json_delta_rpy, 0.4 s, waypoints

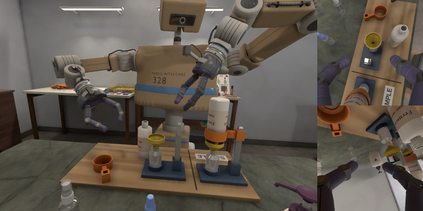R 424 -133 157, 28 78 -57, -78 53 34, 40, tips 0 -28 146, 0 28 147. L 390 79 234, 25 -48 -84, -90 -42 -3, 65, tips 0 41 146, 0 -40 147. Base. Camera 831 123 325, -94 -24 -23, -26 97 3

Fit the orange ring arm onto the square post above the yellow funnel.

{"right": {"position": {"x": 37.7, "y": 1.7, "z": -48.7}, "rotation": {"roll": -20.9, "pitch": -1.4, "yaw": -7.3}, "index": {"index_x": 0.0, "index_y": 0.3, "index_z": -0.1}}, "left": {"position": {"x": -11.8, "y": 52.9, "z": 66.6}, "rotation": {"roll": -0.1, "pitch": 0.3, "yaw": -0.1}, "thumb": {"thumb_x": 0.0, "thumb_y": 0.1, "thumb_z": 0.1}, "index": {"index_x": 0.0, "index_y": -0.4, "index_z": 0.0}}, "base": {"forward": -0.7, "left": 0.6, "turn_left": 0.0}}
